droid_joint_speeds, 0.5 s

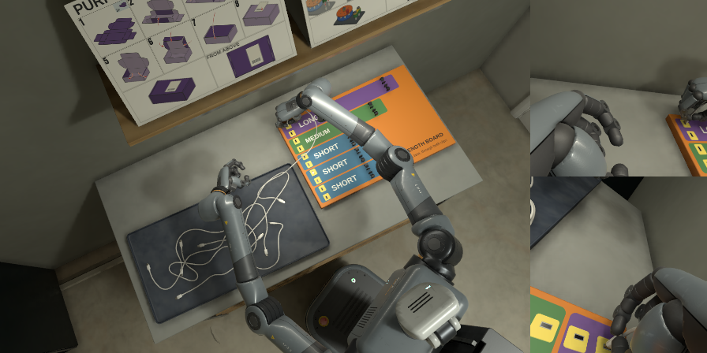R joints 59 47 -36 44 95 -68 -54, 728 -350 41, 4 6 -100, 65 76 7, 0, tips 16 33 108, 24 49 109, 6 44 64, -14 42 56. L joints 64 15 -33 58 77 -61 35, 704 -94 119, -36 -68 -64, -93 33 18, 9, tips 17 -29 108, 26 -64 109, 6 -44 75, -13 -40 67. Torso joints 586. Base. Camera 325 154 1508, 22 -19 -96, -78 -62 -5

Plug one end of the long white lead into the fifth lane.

[0.01, -0.02, 0.00, -0.05, 0.00, 0.00, -0.03, 1.00, 0.000, 0.000, 0.000, 0.000, 0.000, 0.000, 0.000, 0.000, 0.000, 0.000, 0.000, 0.000, 0.00, 0.00, 0.00, -0.01, 0.00, 0.00, -0.01, 0.90, 0.000, 0.000, 0.000, 0.000, 0.000, 0.000, 0.000, 0.000, 0.000, 0.000, 0.000, 0.000, 0.000, 0.000, 0.000, 0.000]
